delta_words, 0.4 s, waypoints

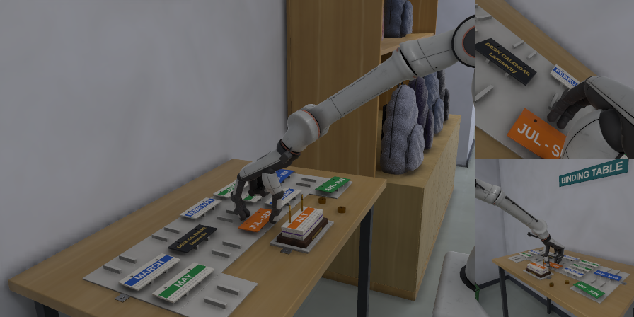R 33 515 1128, -1 100 -1, -89 0 47, 64, tips 22 24 176, 34 109 178, 9 109 178, -14 57 94, -30 55 84. Base. Camera 542, -1 30 95, 100 5 0

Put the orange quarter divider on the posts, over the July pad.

R down 6 tipaway 0 close 1t500500500i500500500m500500500r500500500l500500500 B500500500
